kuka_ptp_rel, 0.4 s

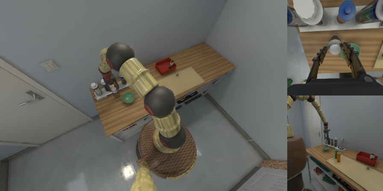R joints -14 32 32 77 0 38 -166, 649 150 184, 0 0 -100, 0 -100 0, 60. Torso joints 402. Base. Camera 37 163 1055, 41 -23 -88, -48 -88 0

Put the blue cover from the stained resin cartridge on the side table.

PTP_REL {A1 -0.04, A2 -1.66, A3 -0.62, A4 0.67, A5 -0.06, A6 1.65, A7 0.08}
GRIP(65.8)
